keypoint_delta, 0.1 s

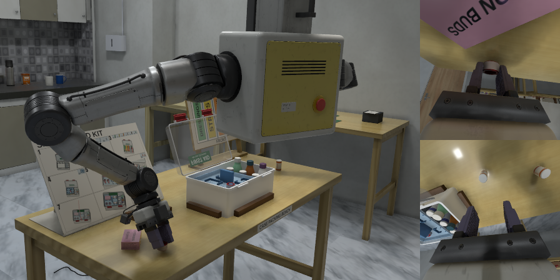R 221 410 1801, 0 100 -1, 72 0 69, 50. L -113 556 1113, 39 87 -31, 63 0 78, 28. Base. Camera 588, 1 23 97, 100 -3 0

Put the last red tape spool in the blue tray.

R500500500 L514480524477500470510500516 B500500500
